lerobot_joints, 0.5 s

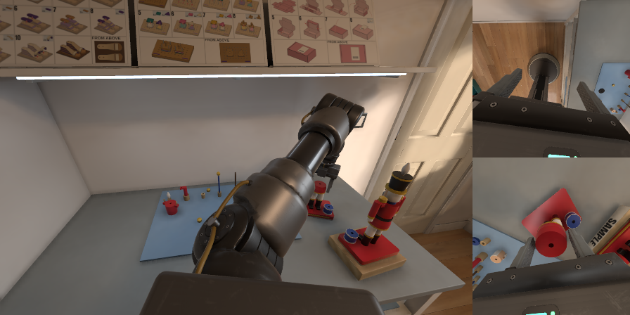R joints 56 133 -135 62 -27 48 -20, -260 -781 139, 0 0 -100, -85 52 -1, 66. L joints 160 -12 -138 77 -27 80 -163, 456 -24 504, 0 0 -100, 0 -100 0, 110. Torso joints 711. Base. Head -85 28. Camera 58 -92 636, 8 -88 -47, -100 -9 0
{"right_j1.pos": 56.5, "right_j2.pos": 133.3, "right_j3.pos": -134.7, "right_j4.pos": 61.5, "right_j5.pos": -27.3, "right_j6.pos": 48.5, "right_j7.pos": -20.1, "right_grip.pos": 60, "left_j1.pos": 160.4, "left_j2.pos": -12.0, "left_j3.pos": -137.6, "left_j4.pos": 76.9, "left_j5.pos": -26.7, "left_j6.pos": 79.6, "left_j7.pos": -162.6, "left_grip.pos": 100, "t1.pos": 711.0, "forward.pos": 0.0, "left.pos": 0.0, "turn_left.pos": 0.0, "pan.pos": -85.0, "tilt.pos": 27.8}

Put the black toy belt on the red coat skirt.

{"right_j1.pos": 49.8, "right_j2.pos": 135.5, "right_j3.pos": -129.3, "right_j4.pos": 64.5, "right_j5.pos": -28.4, "right_j6.pos": 50.6, "right_j7.pos": -18.8, "right_grip.pos": 60, "left_j1.pos": 160.4, "left_j2.pos": -12.1, "left_j3.pos": -137.6, "left_j4.pos": 76.9, "left_j5.pos": -26.6, "left_j6.pos": 79.6, "left_j7.pos": -162.7, "left_grip.pos": 100, "t1.pos": 711.1, "forward.pos": 0.0, "left.pos": 0.0, "turn_left.pos": 0.0, "pan.pos": -85.0, "tilt.pos": 27.8}
